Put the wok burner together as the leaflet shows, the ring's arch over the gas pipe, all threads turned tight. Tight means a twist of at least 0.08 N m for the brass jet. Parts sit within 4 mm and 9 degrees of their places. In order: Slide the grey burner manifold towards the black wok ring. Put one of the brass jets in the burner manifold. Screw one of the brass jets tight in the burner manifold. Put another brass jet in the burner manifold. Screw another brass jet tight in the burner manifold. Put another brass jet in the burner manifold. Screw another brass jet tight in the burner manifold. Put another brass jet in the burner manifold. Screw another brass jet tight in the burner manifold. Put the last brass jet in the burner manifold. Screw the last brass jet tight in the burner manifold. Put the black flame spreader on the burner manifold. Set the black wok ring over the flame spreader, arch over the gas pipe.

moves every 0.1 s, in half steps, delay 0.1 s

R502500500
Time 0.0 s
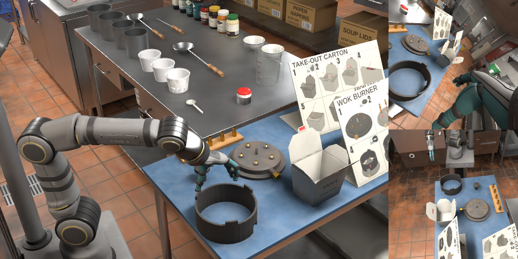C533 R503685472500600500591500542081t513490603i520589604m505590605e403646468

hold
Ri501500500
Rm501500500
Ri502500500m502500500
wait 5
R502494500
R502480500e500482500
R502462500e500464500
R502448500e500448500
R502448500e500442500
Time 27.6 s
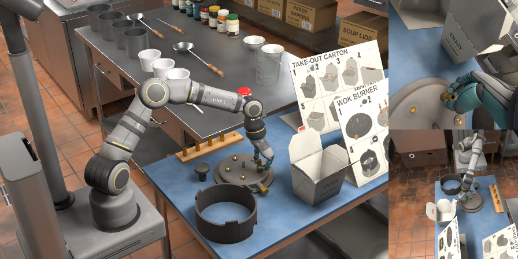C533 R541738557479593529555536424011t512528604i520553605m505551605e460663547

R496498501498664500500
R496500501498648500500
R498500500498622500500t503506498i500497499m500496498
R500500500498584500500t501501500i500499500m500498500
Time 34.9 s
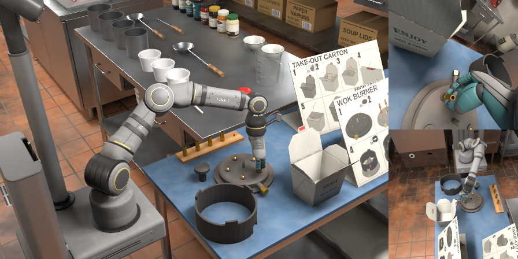C533 R541738557506594535487535407011t511528604i520550605m505553605e463670550

R498502500498582502500t501502500i500499500m500498500
R500500500500548502500t499499500i500501500m500501500
Rt500498500m500501500
Rt500498500i500502500m500503500
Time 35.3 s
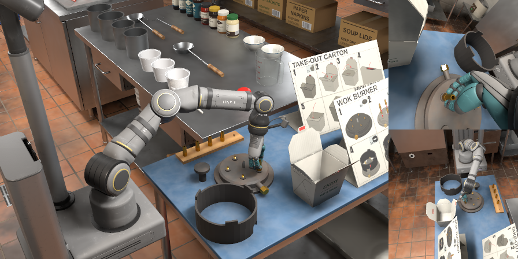C533 R541738557519594528449534421012t511528604i520551605m505553605e467674549

Rt500497500i500502500m500503500
Rt500496500i500504500m500504500
R500500500t500497500i500503500m500502500
Rt501497500
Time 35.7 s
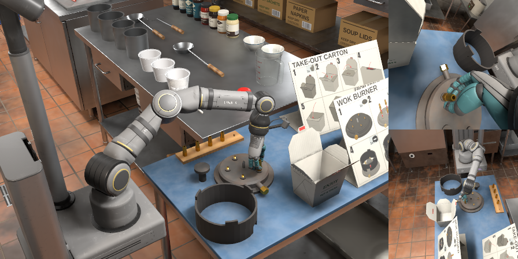C533 R541738557520594528446534423019t510524604i520554605m505557605e468675549

R500500500500494500500t502498500i500502500
R502500498500468500500
R502500498500434500500
R503498497500392500500m501500500
R506498499500362500500e460458506
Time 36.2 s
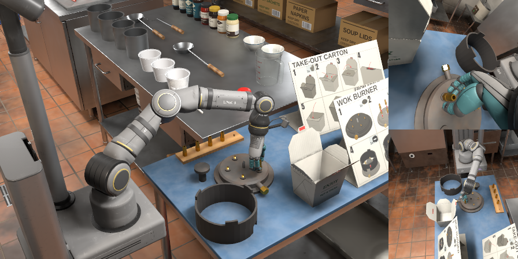C533 R541738557516594530456534417023t512522604i520557605m505557605e467674549

R506498501500344500500
R506498501500336500500
R506500501500334500500
R505500503500332500500
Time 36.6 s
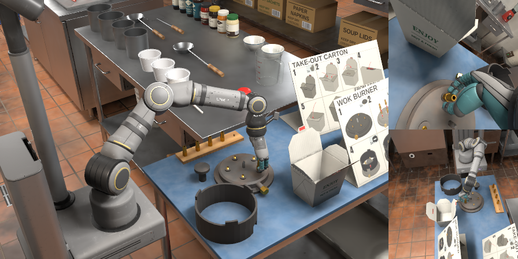C533 R541738557495594534514535407023t512522604i520557605m506557605e462667549

R505498503500332500500i500501500
R503498503500332500500
R501498506502332500500
R501498506502332500500
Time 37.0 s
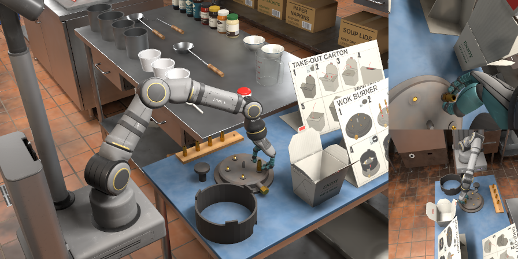C533 R541738557467593515585536461023t512522604i520557605m506557605e461659542

R499498506502332500500
R499496506500332500500e541498440
R499496504500332500500
R497498503500332500500
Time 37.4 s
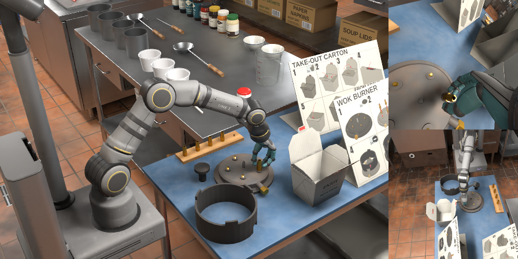C533 R541738557467593484584536541023t512522604i520558605m506557605e466655532

R497498503502332502500
R494498501502332502500
R494498499500332502500
R493498497500332500500
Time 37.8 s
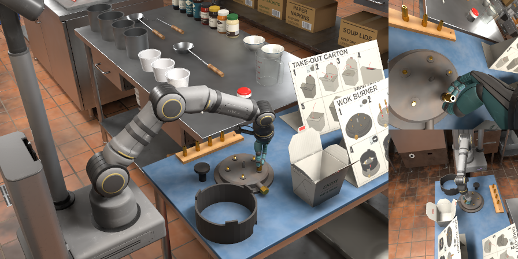C533 R541738557488593465532537587023t512522604i520558605m506557605e473659525

R495498497500332500500
R495500495500332500500
R496500493500332500500
R496500493500336500500
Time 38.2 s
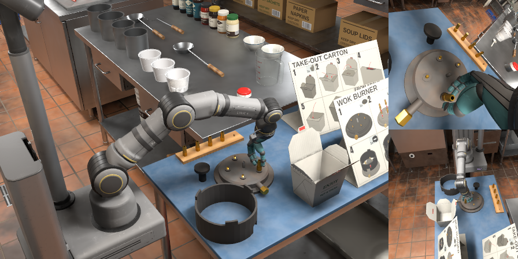C533 R541738557519593468452537580023t512522604i520558605m506557605e479665524

R498498492500354500500
R499498494500380500500t500502500i500498500m500497500e501510514
R499498496500418500500t500504500i500496500m500495500
R500500498500454500500
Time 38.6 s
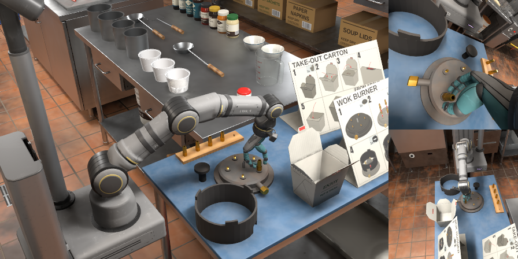C533 R541738557537593496408537511023t512522604i520558605m506557605e480668525

R500500500500478500500i500496500m500495500
Rt500503501i500496501m499500500
hold
Rt500503500i500495500
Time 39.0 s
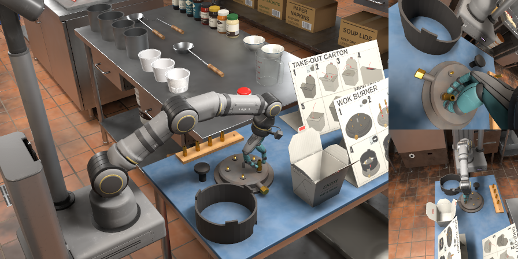C533 R541738557537593503408537492015t512526604i520553605m506553606e480668526

Rt500505500i500500499m500501500
Rt500502499i500497499m500499499
R502500500500508500500t501506498i499495499m500497499
R500500500500534500500t501509497i499492498m500495498
R502498502500568500500t501506498i499494498m500497499
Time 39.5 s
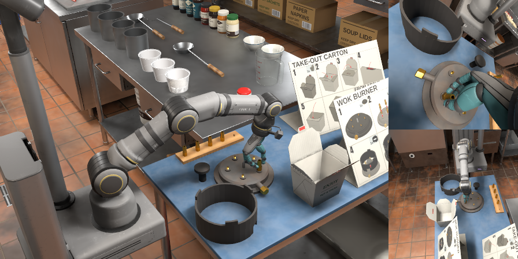C533 R541738557537593503408537492012t512528605i520552606m505553605e480668526

R503498503500608500500t501507498
R505498505500636500500t502508498m500497499
R505500505500656500500m500496499
R507500505500664500500t502509497i499494498
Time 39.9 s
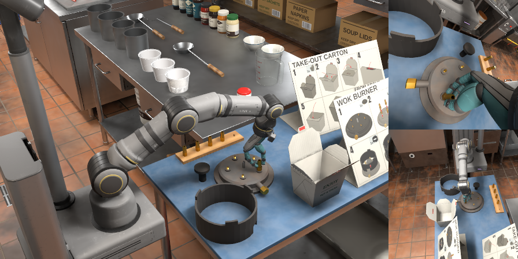C533 R541738557535593487413537532011t512528604i520551605m505553605e480668525

R507500505502668500500t502508498i499494499
R509500502502668500500t502509497m500495498
R508498500502668500500t502510497i498494498
R508500498502668500500t503511497
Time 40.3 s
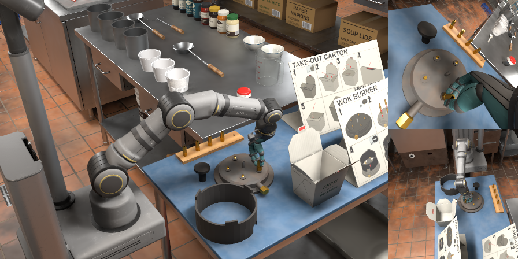C533 R541738557512593465468537587010t512528604i521550606m505552605e477663524

R508500498502668500500t503509497e455464528
R507500496502668500500t503508498i499496499m500497499e451470539
R507498494502668500500t503509498i499495499m500496499
R505498493500668498500t503510497
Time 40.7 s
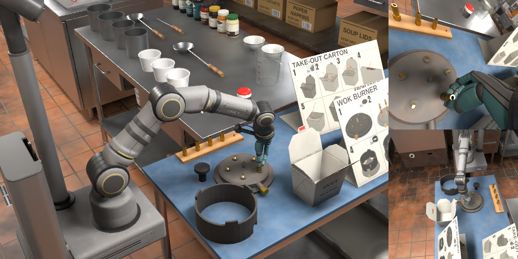C533 R541738557481593469548537580010t512528604i520550605m505552605e471657527

R503498493500668498500t503512496i499494498m500496498
R503500493500668498500m500495498
R501500494500668498500
R499500494500668498500t503511497
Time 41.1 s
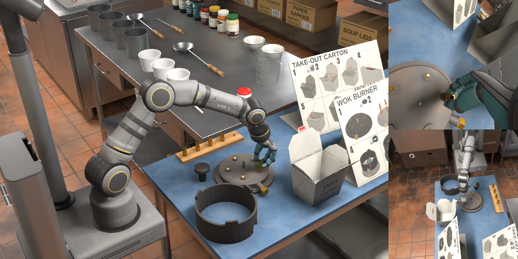C533 R541738557465593491590536524010t512528604i521550606m505552605e464656535

R499500494498668498500
R497498497498668498500
R495498497496668501500
R496498499496668501500
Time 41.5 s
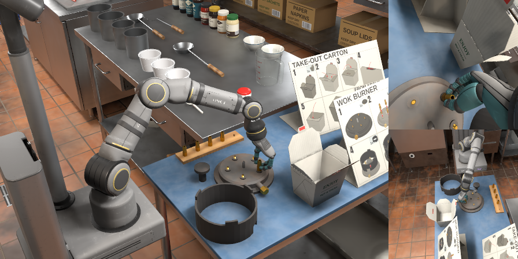C533 R541738557474593525570536438010t512528605i521549605m505552605e460661545

R494500499498668500500
R494500501498662500500
R494500501498646500500e537554509
R496500501498620502500t502508498i499497499m500495498
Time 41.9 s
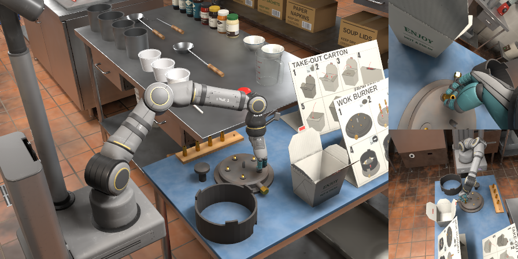C533 R541738557503594535496535406010t512529605i520549605m505553605e463669550

R498500502498582502500t501502500i500499500m500498500
R500500500500548502500t500499500i500501500m500501500
Rt500498500i500501500m500501500
R500502500t500497500i500502500m500502500
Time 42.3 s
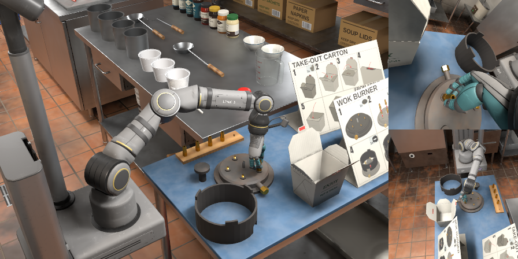C533 R541738557520594528449534421011t512528605i521550606m505554606e467675550

Rt500497500i500502500m500503500
Rt500494500i500507500m500506500
Rt501495500i500507500
Ri499505500m500501500
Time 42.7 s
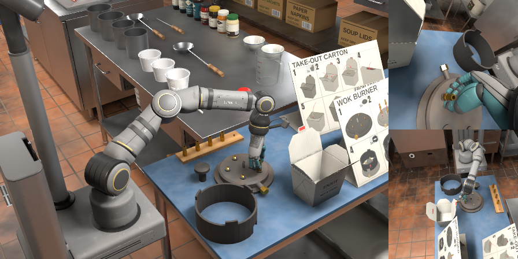C533 R541738557520594528446534423018t512525605i521553606m505557606e468675549

Rm500498500
hold
hold
R500500498
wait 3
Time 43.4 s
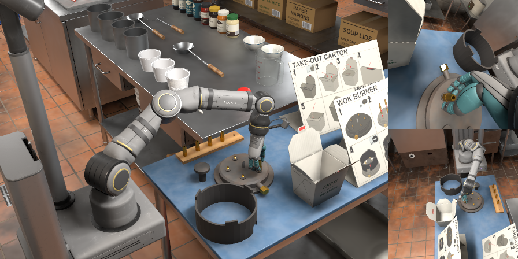C533 R541738557520594528446534423024t513521605i520558606m505558606e468675549

R502498498500470502500
R502498498500436502500
R504496499500394502500
R506496499502364500500
R506498499502346500500
